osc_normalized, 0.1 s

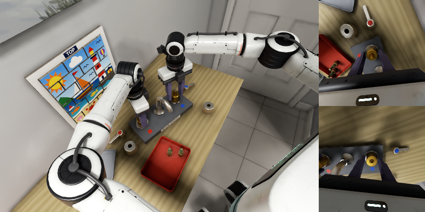R 574 -16 62, 0 0 -100, -7 -100 0, 47. L 548 173 61, 0 0 -100, 100 -8 0, 47. Base. Camera 174 281 660, 52 -28 -81, -54 -84 -6

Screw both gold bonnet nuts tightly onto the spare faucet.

[0.005, 0.002, 0.000, -0.002, 0.001, 0.306, 0.89, -0.002, 0.003, -0.001, -0.006, 0.001, 0.290, 0.90, 0.000, 0.000, 0.000]
